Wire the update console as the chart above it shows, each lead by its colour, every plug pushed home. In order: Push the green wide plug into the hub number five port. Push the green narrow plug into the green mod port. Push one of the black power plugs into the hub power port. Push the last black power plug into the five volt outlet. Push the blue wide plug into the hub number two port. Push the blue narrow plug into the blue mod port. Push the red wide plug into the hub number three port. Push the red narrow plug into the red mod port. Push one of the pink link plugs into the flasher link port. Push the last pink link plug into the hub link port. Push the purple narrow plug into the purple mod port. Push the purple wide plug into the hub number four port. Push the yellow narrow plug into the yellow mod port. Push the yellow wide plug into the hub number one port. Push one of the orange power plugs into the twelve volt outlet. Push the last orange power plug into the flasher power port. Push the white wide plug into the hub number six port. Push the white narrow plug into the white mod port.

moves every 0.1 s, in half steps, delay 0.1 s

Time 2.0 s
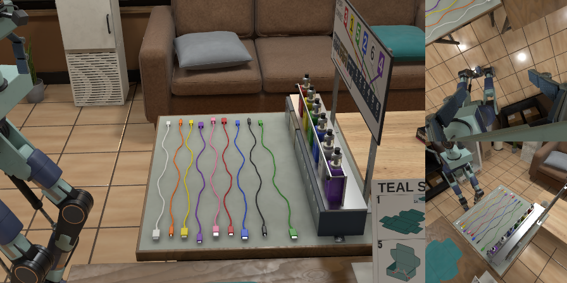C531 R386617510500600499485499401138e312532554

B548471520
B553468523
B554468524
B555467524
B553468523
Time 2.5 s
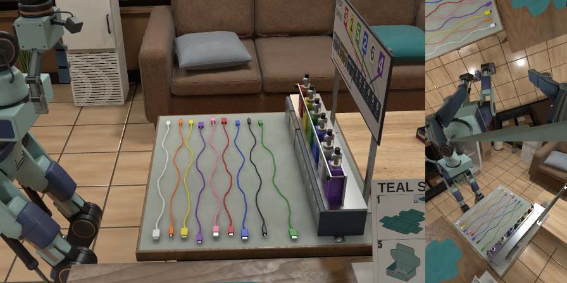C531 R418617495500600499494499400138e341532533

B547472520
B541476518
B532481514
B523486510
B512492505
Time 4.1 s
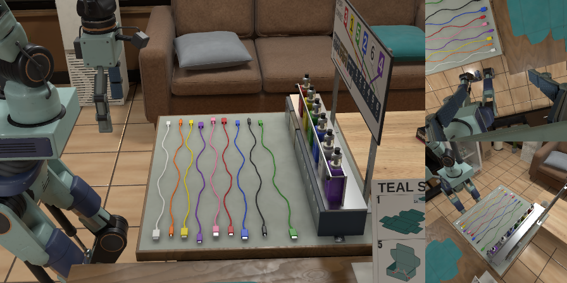C531 R444624486500600499500499400138e364540518

R500544500e500540500
R500536500e499540502
R500538500e499540502
R500540500e500540500
R500538500e500540500
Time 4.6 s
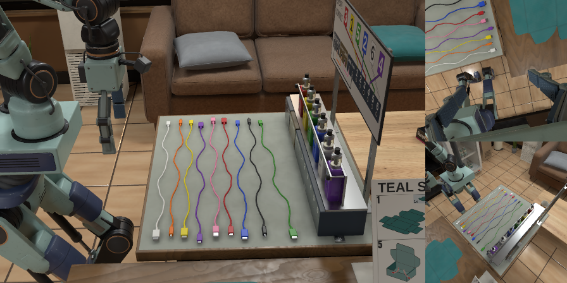C531 R443636486500600499500499400138e364551519

R500528500e499540502
R500516500e499528502
R500504500
hold
hold
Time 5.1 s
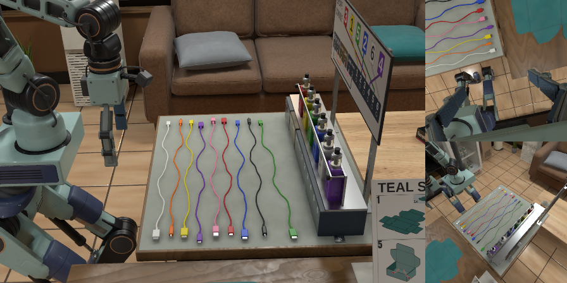C531 R444641486500600499500499400138e363557519

hold
R517510501501506498460
R541522500500512496460
R567534500500522496460
R587544499499530493460
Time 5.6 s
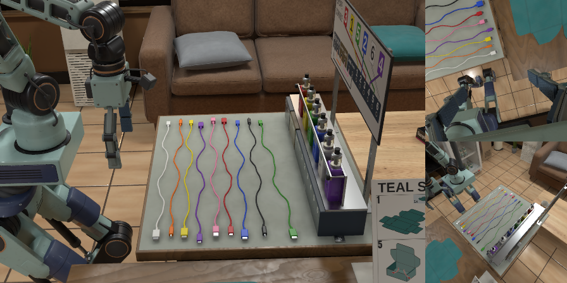C531 R449644486502600499494500400128e370557517

R602550499496538488460
R607554499495546485460
R604550500495548485460
R600550500494548484460
R598548499491550485460
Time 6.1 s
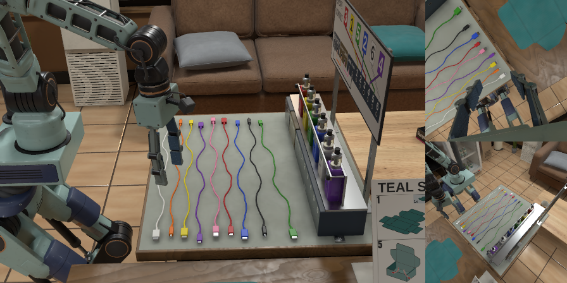C531 R476658485510599494456499410057e390562509

R591546499491548485500
R591544499490548487500
R592544497488548488500e582538486
R593546500488548488500e582552474
R592548497487548490500e588566471
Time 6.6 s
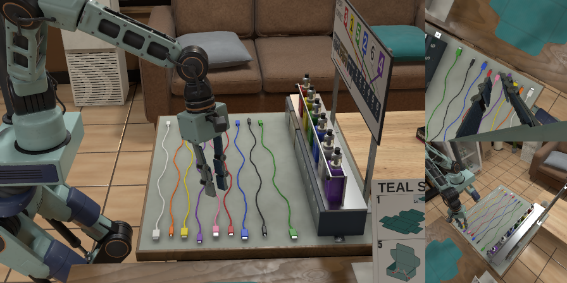C531 R501670485514597480421499438024e412571504

R597548497486548492500e598580478
R600552498486548492500e608596486
R600554498486546492500e607610497
R596552499485540494500e604616511
R581548497488532497500e592602529
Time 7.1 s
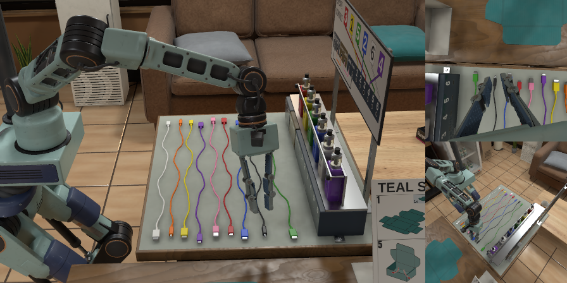C531 R527683485508593464403499477024e441598502

R566542497491524496500
R546530498493514497500
R531520498496508498500
R516512498
R505506498
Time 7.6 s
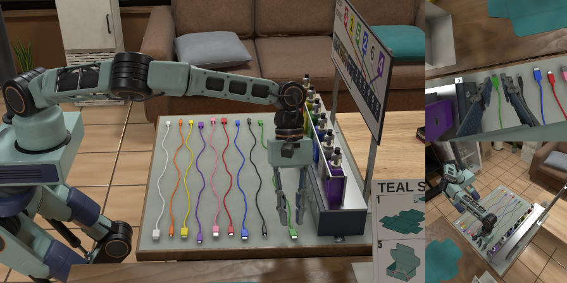C531 R541692485502591458400499494024e454613511

hold
hold
hold
hold
R501504503
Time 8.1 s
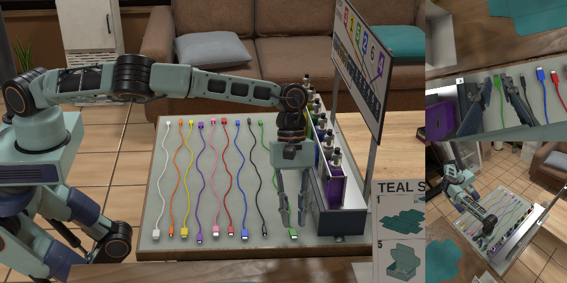C531 R541692485502591458400500493024e454613511

R500508504
R500510506
R500510504500502500500
R502510505
R502510505
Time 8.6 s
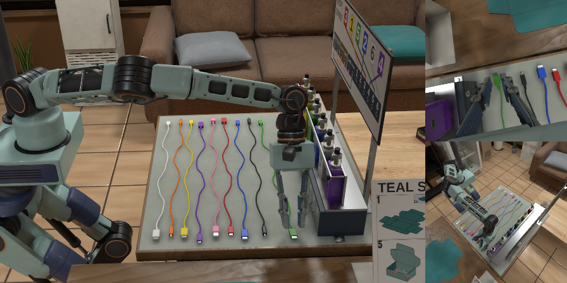C531 R542694486502591458400500494024e454614511

R500510506
R500510506
R500510506
R500510504
R502510501
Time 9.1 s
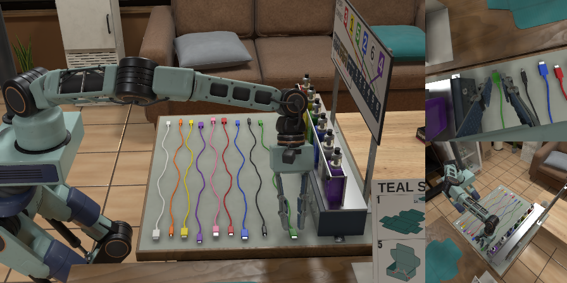C531 R542697487502591458400500494024e455615512

R502510496
R500508494
R499506493
R499506493
R499508493
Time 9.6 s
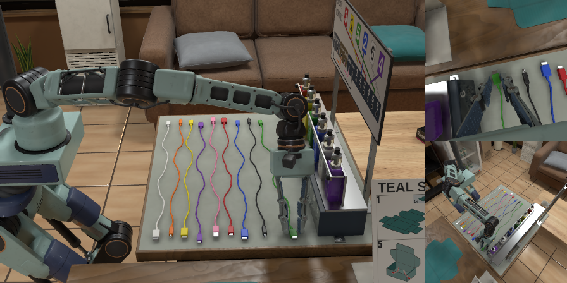C531 R542699486502591458400500494024e455616511

R500508494
R499500502
hold
hold
hold
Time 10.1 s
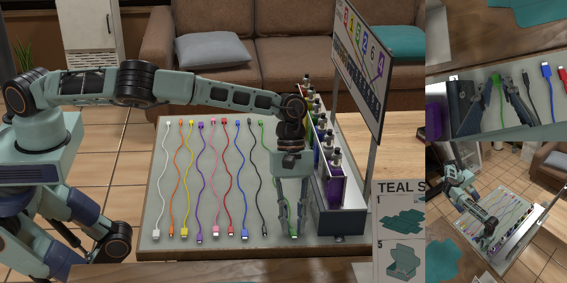C531 R542699486502591458400500494024e455616511

hold
hold
R500502500
R500504500498502499476
hold
R498504499500500500500
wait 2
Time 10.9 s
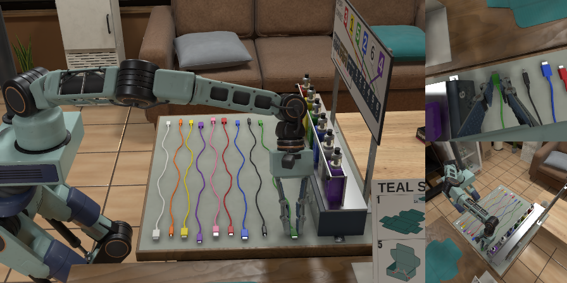C531 R542699486503590457400500495016e455616511

hold
hold
hold
R497486501
R495470502502498501500
R493466501500484500500
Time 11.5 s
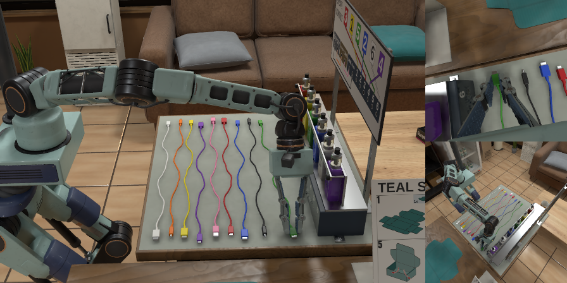C531 R541696486503591458400500494016e454614511

R492478499500470500500
R490484498500460500500
R490484498502454501500
R490484498502454501500
R491482496502454501500
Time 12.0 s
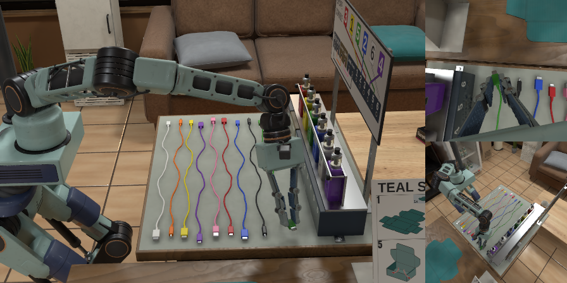C531 R538691486517590461409500459016e443604501

R491482496500454500500
R491482496501454498500
R493482497503452499500
R492482494502454501500
R493482497500454500500
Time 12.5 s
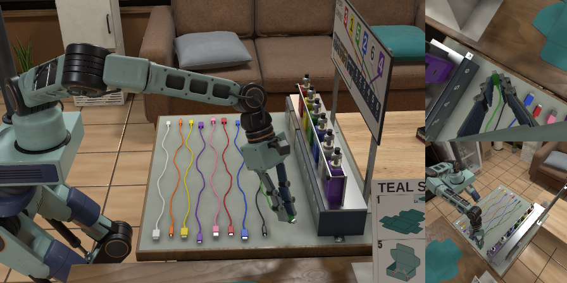C531 R536687485532591472435500424016e430599491

R493478497500454500500
R494476498500454500500
R494478498502454501500
R495476502502452501500
R498476510500454500500
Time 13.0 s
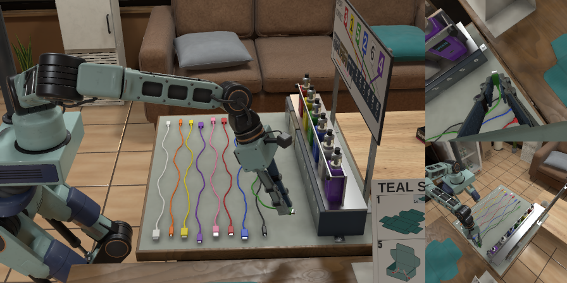C531 R534680485541591489474500404016e420601483

R503486529500456500500
R510504548500462500500
R524526558500476500500
R535546556
R541550537
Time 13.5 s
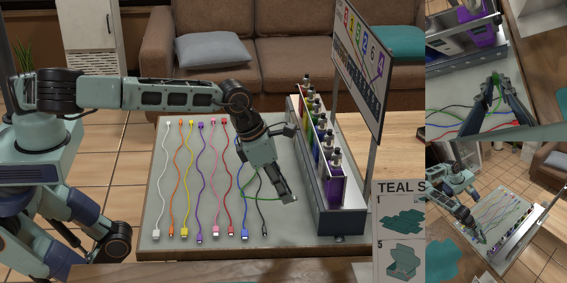C531 R539684497542591500501500400016e424607482

R541542517
R531530504
R522520500
R509508499
R502504501
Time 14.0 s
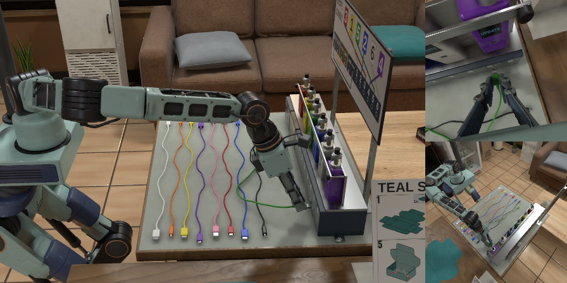C531 R546691499542591500501500400016e432612485

hold
hold
R503500503498500499500
R505500504
R507500505
R508500501
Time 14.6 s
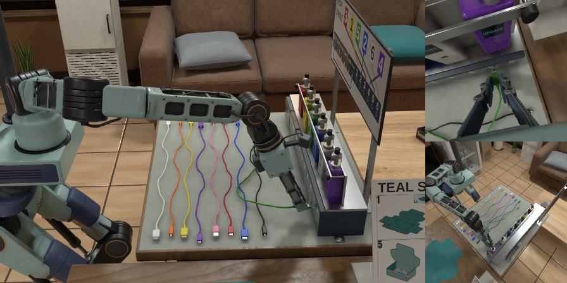C531 R547691499543591499501499400016e432612486

R511500500
R513500499
R517500501
R524500499
R526500500
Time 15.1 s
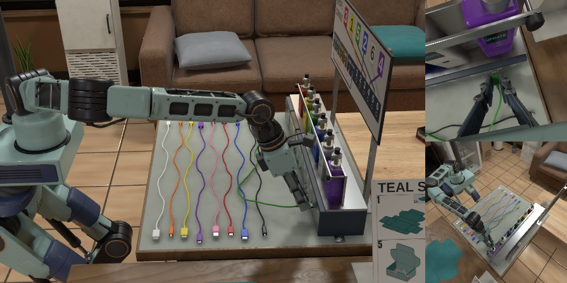C531 R549691500541591499501499400016e435614488

R524500499
hold
hold
hold
R509502499
R501502498499500493510
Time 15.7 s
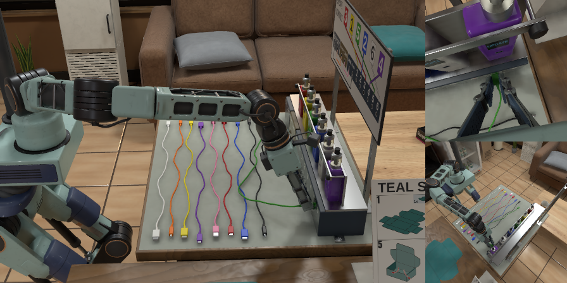C531 R550691500540591499500499400016e436614488

R500500500500500496508
R498500499
hold
R498498499
R489484500
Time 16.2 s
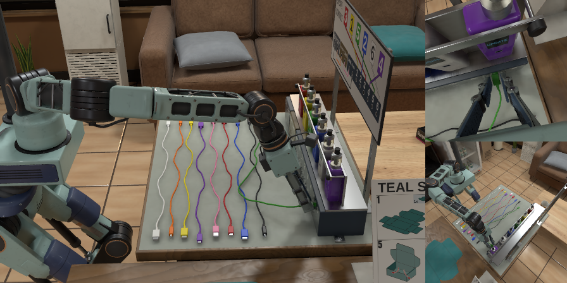C531 R550691499543590499500499400024e435613487

R476468505
R465454531500492500500
R462456564500482500496
R469470595500472500500
R478488614500464500500
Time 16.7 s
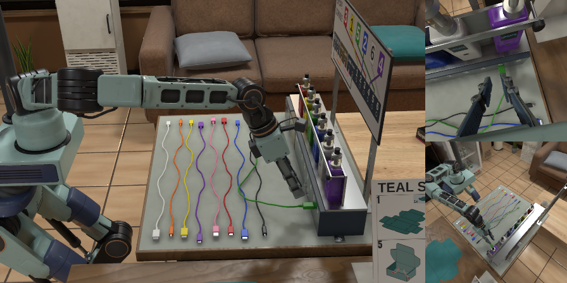C531 R543682509543590502509498400020e428605486

R485500624501456503500
R488502623501452503500
R490504617502450501500
R489504619502448501500
R490504613500450500500
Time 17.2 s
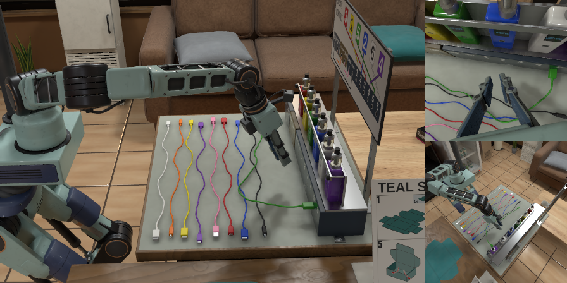C531 R539682541538591520549499413020e435608490

R489502615500450500500e540512534
R490504613502450501500e544514540
R490504613502450501500e545510547
R488506618500450500500e547510554
R488508618500452500500e551520560
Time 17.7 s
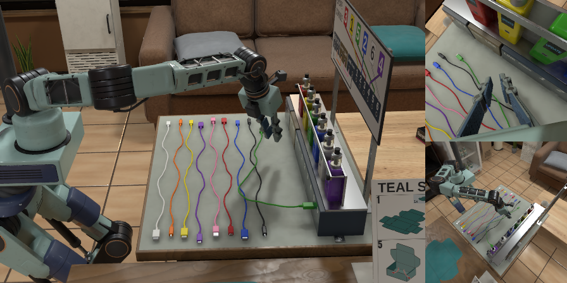C531 R536683572524591535583499445020e448612502

R489516615500456500500e547516565
R490524606500462500500e543510570
R491526589501470498500e536516558
R493530569501478498500
R496526546501488498500
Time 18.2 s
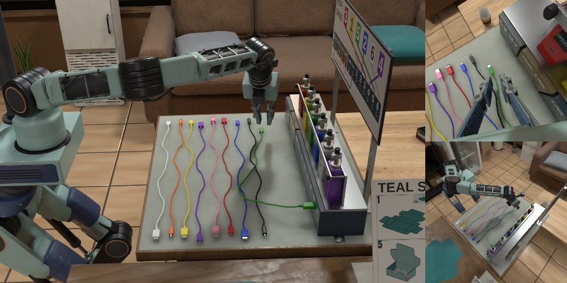C531 R534689600510591540598499478020e459617519

R497520533502494501500e512506524
R500510515
R500502504500498500500
hold
hold
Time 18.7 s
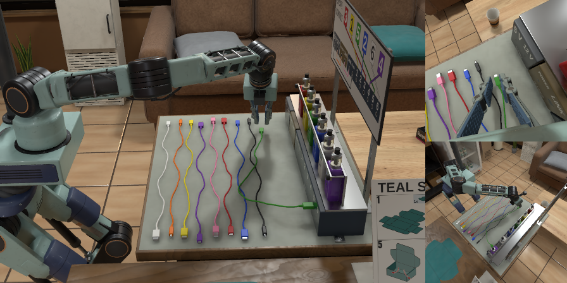C531 R533692606508591541599499483020e460618522

R500516496501492498500
R500530494501486498500e506516502
R500534494500490500500e506510507
R501526498e503500508
R500520500
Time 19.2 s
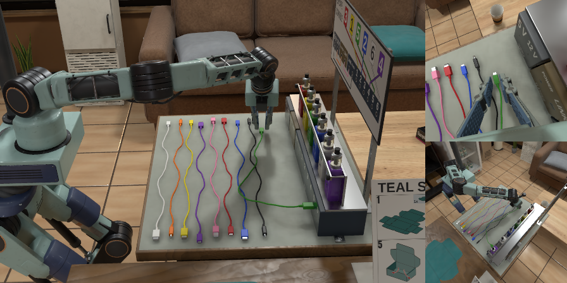C531 R533698605505591542599499490020e461620523

R500516500
hold
hold
R500504500500500500480
hold
